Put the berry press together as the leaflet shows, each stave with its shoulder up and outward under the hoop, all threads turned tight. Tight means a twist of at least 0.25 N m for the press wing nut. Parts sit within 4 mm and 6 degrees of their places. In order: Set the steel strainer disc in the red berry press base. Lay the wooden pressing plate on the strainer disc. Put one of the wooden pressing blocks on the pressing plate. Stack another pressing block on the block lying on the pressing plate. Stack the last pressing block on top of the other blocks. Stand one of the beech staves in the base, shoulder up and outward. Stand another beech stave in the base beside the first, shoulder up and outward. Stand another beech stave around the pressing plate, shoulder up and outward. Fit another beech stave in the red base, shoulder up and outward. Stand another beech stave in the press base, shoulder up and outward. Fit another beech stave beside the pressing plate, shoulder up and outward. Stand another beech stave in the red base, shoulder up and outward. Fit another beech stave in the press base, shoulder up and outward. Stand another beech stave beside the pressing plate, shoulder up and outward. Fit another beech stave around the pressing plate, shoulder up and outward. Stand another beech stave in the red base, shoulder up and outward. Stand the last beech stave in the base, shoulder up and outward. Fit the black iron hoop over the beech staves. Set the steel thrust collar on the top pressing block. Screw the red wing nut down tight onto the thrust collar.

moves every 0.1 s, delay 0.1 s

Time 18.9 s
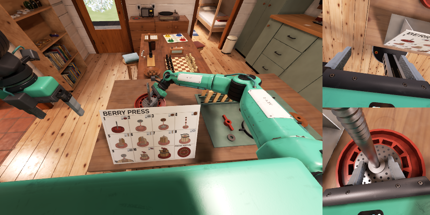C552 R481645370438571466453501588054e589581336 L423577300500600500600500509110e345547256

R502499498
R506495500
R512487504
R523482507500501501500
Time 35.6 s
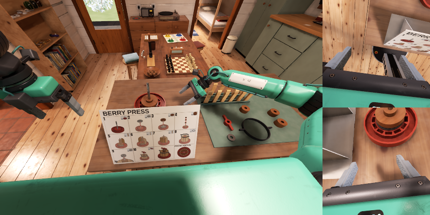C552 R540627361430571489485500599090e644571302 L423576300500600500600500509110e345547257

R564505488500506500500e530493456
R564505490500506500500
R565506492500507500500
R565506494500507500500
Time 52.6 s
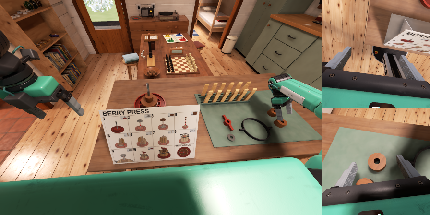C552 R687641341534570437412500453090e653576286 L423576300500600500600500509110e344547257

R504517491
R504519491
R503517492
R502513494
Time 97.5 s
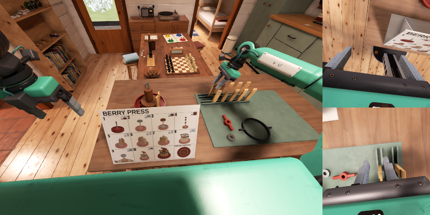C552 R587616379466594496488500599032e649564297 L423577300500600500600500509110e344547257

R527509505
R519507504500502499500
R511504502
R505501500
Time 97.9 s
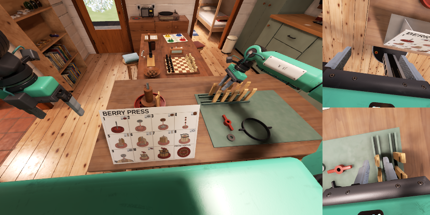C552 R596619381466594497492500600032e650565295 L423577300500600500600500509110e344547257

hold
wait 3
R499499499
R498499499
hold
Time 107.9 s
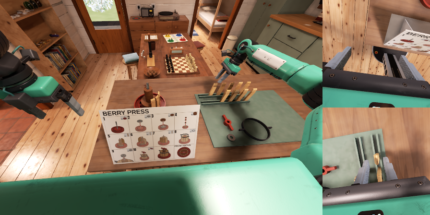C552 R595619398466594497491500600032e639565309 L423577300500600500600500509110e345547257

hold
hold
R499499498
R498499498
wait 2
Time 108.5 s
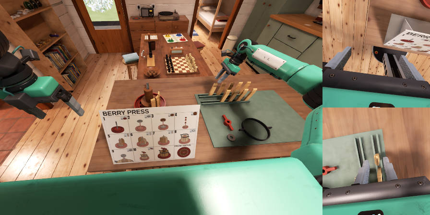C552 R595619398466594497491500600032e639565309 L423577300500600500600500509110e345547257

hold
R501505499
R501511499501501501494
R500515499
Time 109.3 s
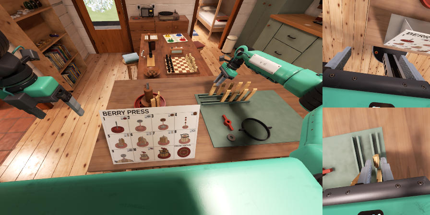C552 R595628398466594497492500600022e639568309 L423577300500600500600500509110e345547257

R500503499500500500478
hold
hold
hold
R500497499
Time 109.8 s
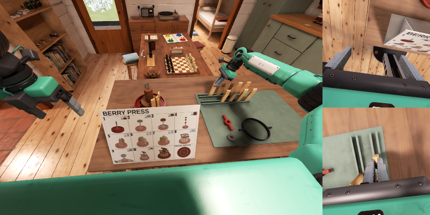C552 R595629398466594497492500600007e638568309 L423577300500600500600500509110e345547257

R500489499
R499477499
R498464498
R495456496
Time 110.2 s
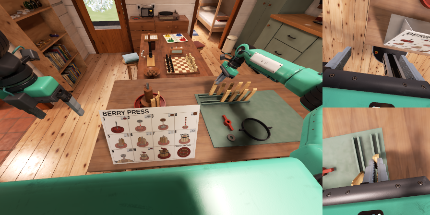C552 R595620398466594497492500600007e639565309 L423577300500600500600500509110e345547256

R485454486500501500500
R474457475
R464465466500501500500e510488487
R458474462500502501500e509488488
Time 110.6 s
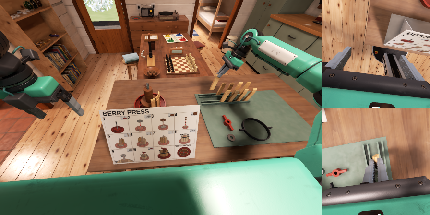C552 R588605391466594498493500600007e641561306 L423577300500600500600500509110e345547257

R454484460500502501500e507492491
R451490460500502501500
R448494462
R448497464499502500500
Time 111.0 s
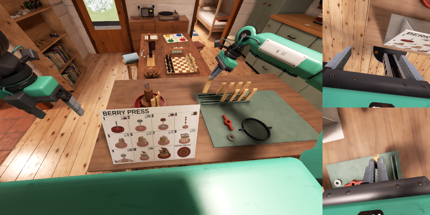C552 R568598375466594500496499600007e645557302 L423576300500600500600500509110e345547257

R446500466
R444502469500502501500
R443505472e482499521
R443506474500502501500e477497525
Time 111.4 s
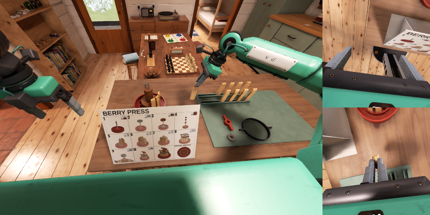C552 R543599360466594500499500600007e640557308 L423577300500600500600500509110e345547257

R442508478e470499530
R441509481500502500500e466501532
R440510484e461502533
R440511486500502501500e457502532
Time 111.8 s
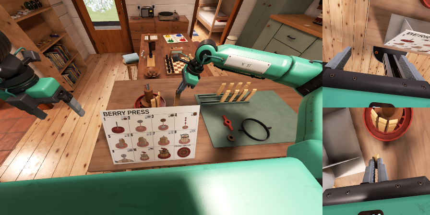C552 R518604351466594501502500600007e626557321 L423577300500600500600500509110e345547257

R440513490e453504531
R442513494500502500500e450505529
R448515497e453505524
R454514501
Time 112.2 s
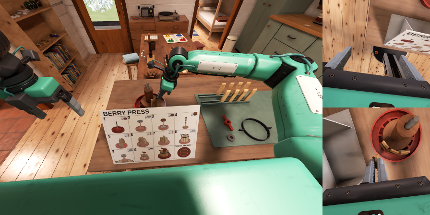C552 R494610348466594501504500600007e605558333 L423577300500600500600500509110e345547257

R464513506
R474513508
R487511509501501501500
R496509509
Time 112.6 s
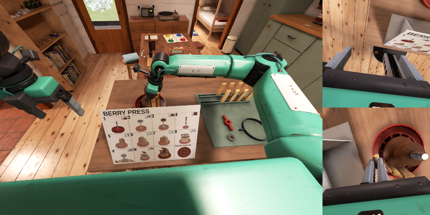C552 R482615351466594501504500600007e595560337 L423577300500600500600500509110e345547257

R501504506
hold
R501499499
hold
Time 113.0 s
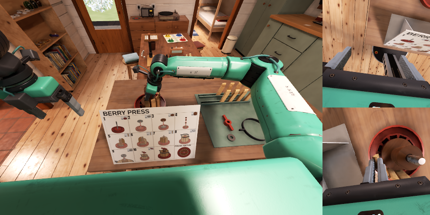C552 R481617353466594502505499600007e593562337 L423577300500600500600500509110e345547257

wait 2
R502499499
hold
R502499499
hold
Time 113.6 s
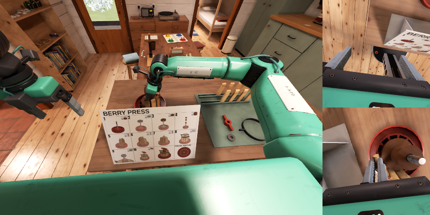C552 R482617353466594502505499600007e593562337 L423577300500600500600500509110e345547257

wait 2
R502500502
R502502504
R502504503
R501505501
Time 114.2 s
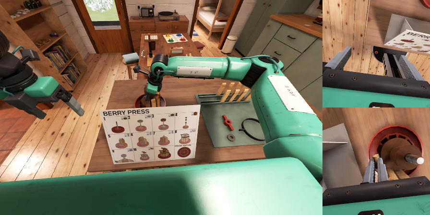C552 R482618354466594502505500600007e593563337 L423577300500600500600500509110e345547257

R501506500
R501507499
R501509499
R501509499
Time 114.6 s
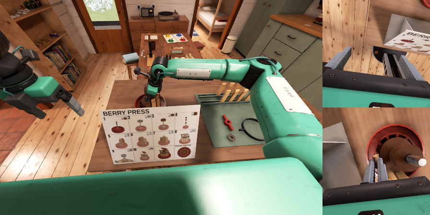C552 R482620354466594502505500600007e593564337 L423577300500600500600500509110e345547257

R501508499
R501507499
R501505499
R501502499
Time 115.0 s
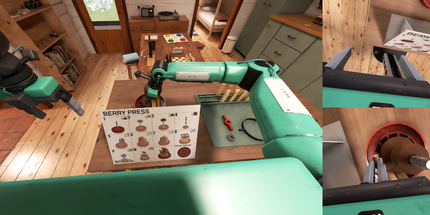C552 R482624354466594502505500600007e593566337 L423577300500600500600500509110e345547257

R501500499
hold
hold
R501500499500500500515
hold
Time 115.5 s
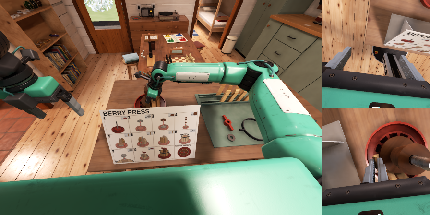C552 R482625355466594502505500600010e593566337 L423577300500600500600500509110e345547257

R501500499
hold
R501493499
R501483499
R510477499
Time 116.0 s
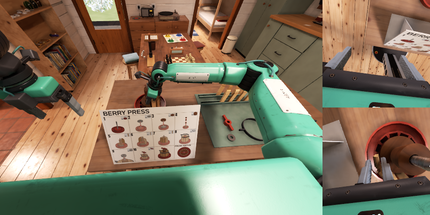C552 R482623354466594502505500600022e593565337 L423577300500600500600500509110e345547257

R527479500
R544483503500499500510
R556487505e546494481
R562490506499498500500e550495476 Le500499500
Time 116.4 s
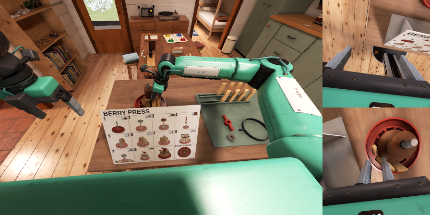C552 R495616356466594502504499600032e608562332 L423577300500600500600500509110e345547257

R563492508500498500500e549496473
R563494509500498500500
R563494509500498500500
R563495510499498500500
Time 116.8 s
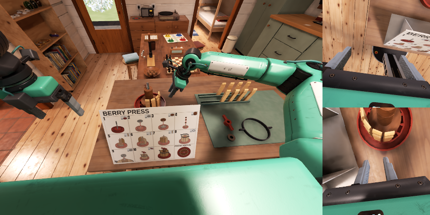C552 R521612360465594501502500600032e628561319 L423577300500600500600500509110e345547256

R562495511499498500500
R562497511500498499500
R562498512500498499500e526498472
R562498513500498500500e522497474
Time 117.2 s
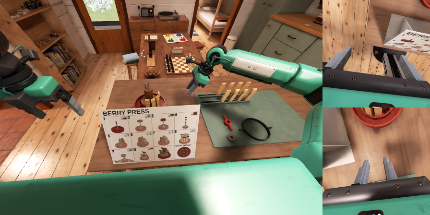C552 R547611365465594500499500600032e642561306 L423577300500600500600500509110e345547256

R562498513500498500500
R561499513500498499500
R561501514500498499500
R561503515500498499500
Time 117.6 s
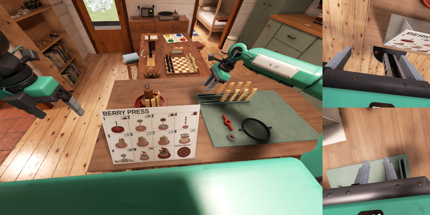C552 R572611372465594498496500600032e649561296 L423577300500600500600500509110e345547256

R560504515500498499500
R556505514500498500500
R550507512500498500500e502500497
R542509510e500500500
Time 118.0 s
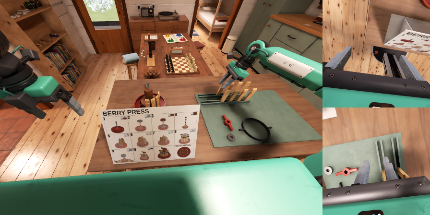C552 R594612378465594497493500600032e651562293 L423577300500600500600500509110e345547256

R534509508e499502502
R525511505e499502502
R516510503
R509507501
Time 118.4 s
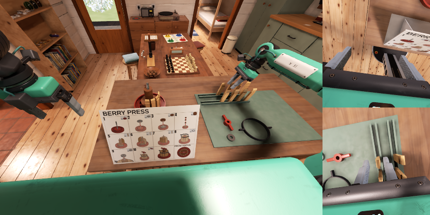C552 R610618382465594497492500600032e651563292 L423577300500600500600500509110e344547256

hold
hold
hold
hold
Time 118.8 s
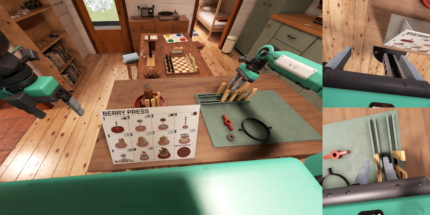C552 R612619382465594497492500600032e651563292 L423577300500600500600500509110e345547256

hold
R498499499
hold
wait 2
R499504499
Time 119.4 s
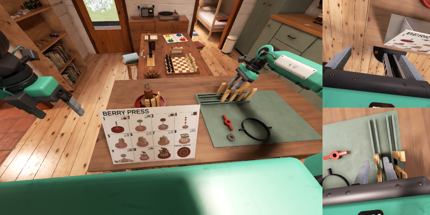C552 R612619382466594497492500600032e651563292 L423577300500600500600500509110e345547256

R499510498500500499494
R499515498
R499515499500500500492
R500513499
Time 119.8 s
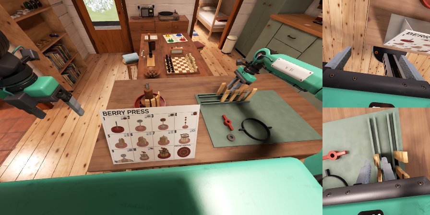C552 R611625382466594497492500600022e651565292 L423577300500600500600500509110e345547256

R500510499
R500507499
R500503499501500500478
hold
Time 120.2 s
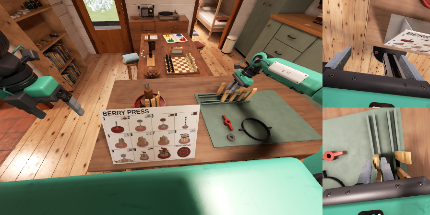C552 R611628382466594497492500600007e651566292 L423577300500600500600500509110e345547256

hold
hold
R499497499
R499489499
R499477499
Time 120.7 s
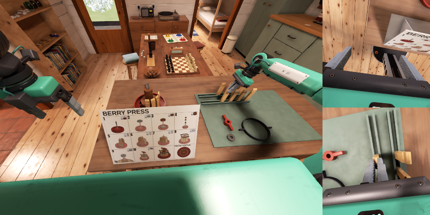C552 R611627382466594497492500600007e651565292 L423577300500600500600500509110e344547256

R497464499
R494455498
R486448493500501500500
R477446487499502500500
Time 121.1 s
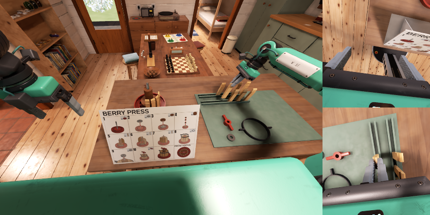C552 R608609381466594498493500600007e652561291 L423577300500600500600500509110e344547256

R467451480500503500500e502486496
R460458475500504500500e502487496
R455465471500504501500e502491496
R451471470500505501500e500492499
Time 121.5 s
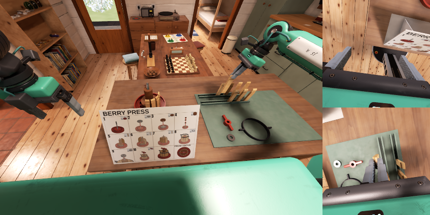C552 R593592372466594500498499600007e653556289 L423577300500600500600500509110e345547257

R449477469499505501500
R447482469499505502500
R444486470500505502500
R443489472500506501500
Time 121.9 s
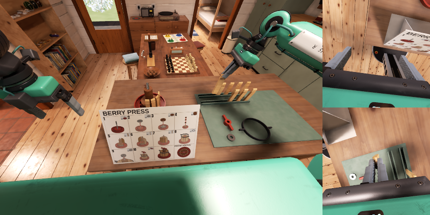C552 R571583359465594502506500600007e652554290 L423576300500600500600500509110e345547257

R441492474500506501500e487492521
R440494476500506501500e483488525
R440497478500507501500
R439500480500508501500
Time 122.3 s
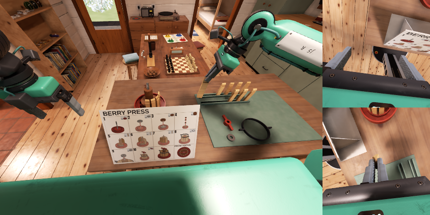C552 R547581348465594506515500599007e646549300 L423577300500600500600500509110e345547257

R438502483500508501500
R438504486500508500500e461488540
R438507490500508500500e456487540
R438510493500508500500e449490540
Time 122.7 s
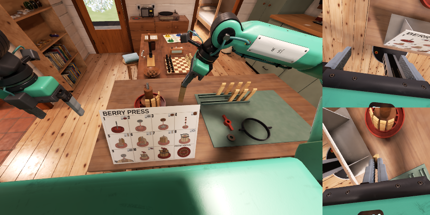C552 R521584342467594510527500596007e630544317 L423577300500600500600500509110e345547257

R438512496500509500500e446493538
R439515500500510500500e442496535
R440518504500510500500e441499531
R442522508500510500500e442501526
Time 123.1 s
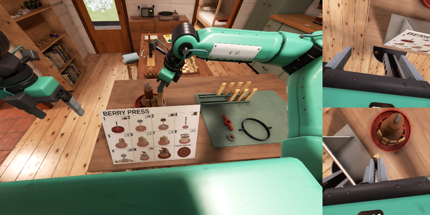C552 R495590342469594513540500592007e605542331 L423577300500600500600500509110e345547256

R447527512500510501500
R453531515500509501500
R464534518501507500500
R475535519501505500500
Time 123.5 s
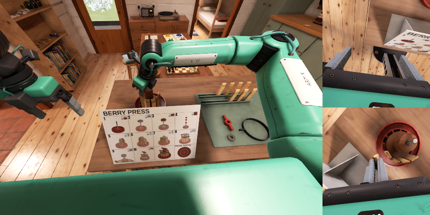C552 R475603348472594517551500586007e584546339 L423577300500600500600500509110e345546256

R489533518
R500528516500502501500
R506520513
R507514509
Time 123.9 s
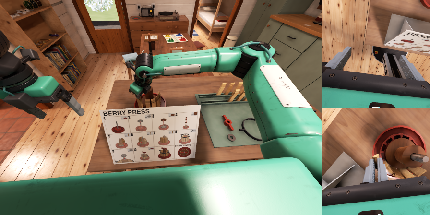C552 R471614354471594518554501584007e580552340 L423577300500600500600500509110e345546256

R505507505
hold
hold
hold
